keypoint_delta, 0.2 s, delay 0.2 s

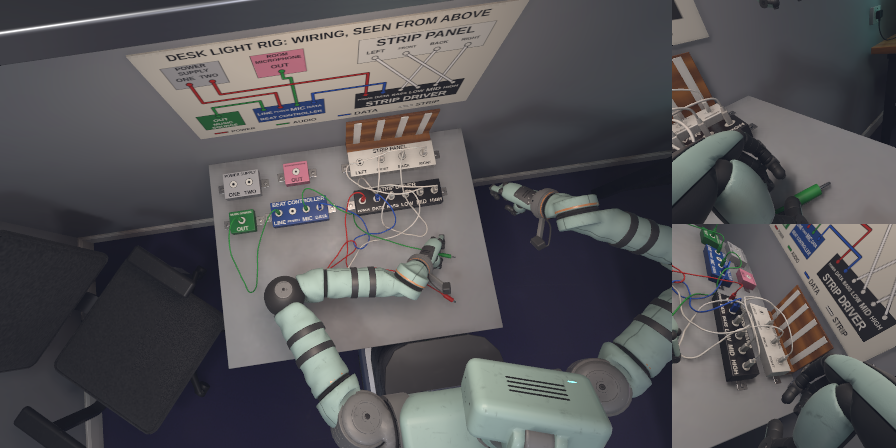R 379 974 216, 0 100 0, -69 0 72, 11, tips 15 23 91, 15 56 92, 5 37 62. L 269 1125 108, 49 87 -9, -19 1 -98, 12, tips 14 -22 90, 14 -57 92, 6 -37 62. Base. Camera 1150, -2 99 17, 100 2 0

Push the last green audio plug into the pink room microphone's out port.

R500500500503500496496500503t500500500i500500500m500500499 L501503500501500504499501495t500500500i500500500m500500500 B500500500
